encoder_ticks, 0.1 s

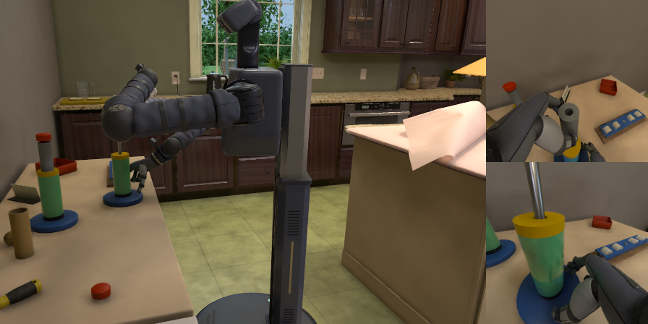R joints 42 50 -81 122 -1 -65 126, 488 -121 42, 30 49 -82, 89 -46 5, 72, tips 15 3 125, 24 90 125, 6 90 125, -9 40 66, -21 39 59. L joints 81 17 -72 114 43 -89 113, 507 -87 302, 12 -53 -84, -98 -22 -1, 29, tips 15 -24 124, 24 -68 126, 7 -69 125, -10 -42 57, -22 -42 51. Torso joints 688. Base. Camera 109 1299 546, -4 -96 -27, -100 3 2
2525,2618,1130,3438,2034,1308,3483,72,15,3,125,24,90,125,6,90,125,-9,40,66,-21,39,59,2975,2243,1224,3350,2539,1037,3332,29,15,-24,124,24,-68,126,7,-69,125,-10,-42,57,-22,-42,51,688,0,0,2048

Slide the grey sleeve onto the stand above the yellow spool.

2522,2616,1129,3433,2027,1312,3486,72,15,3,125,24,90,125,6,90,125,-9,40,66,-21,39,59,2938,2254,1187,3359,2491,1066,3349,14,17,-46,118,23,-58,123,6,-57,122,-10,-41,57,-21,-41,52,691,0,0,2048
